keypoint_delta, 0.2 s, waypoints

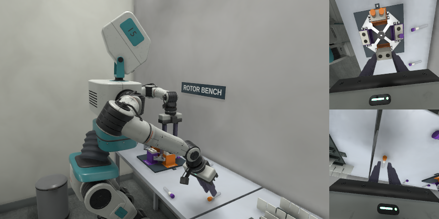R 207 491 802, 43 82 37, -66 0 76, 25. L 40 398 1130, 0 100 0, 85 0 52, 55. Base. Camera 1232, 1 18 98, 100 -3 0

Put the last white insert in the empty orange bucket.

R500518500500500500500500500 L500519500495500497505500503 B500500500
